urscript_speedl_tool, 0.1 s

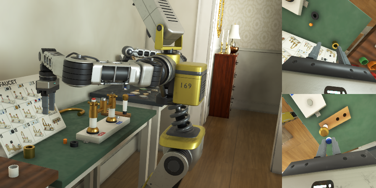R -68 323 1739, 0 100 0, -82 0 57, 18. L -345 321 1144, 0 100 0, -9 0 -100, 51. Base. Camera 502, 1 20 98, 100 -6 0

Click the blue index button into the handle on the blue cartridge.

speedl(in_tool([0.253, -0.088, -0.059, 0.00, 0.00, 0.00]), a=5) # right
rq_move(253) # right
speedl(in_tool([0.000, 0.000, 0.000, 0.00, 0.00, 0.00]), a=5) # left
rq_move(136) # left
set_base([0.000, 0.000, 0.00])
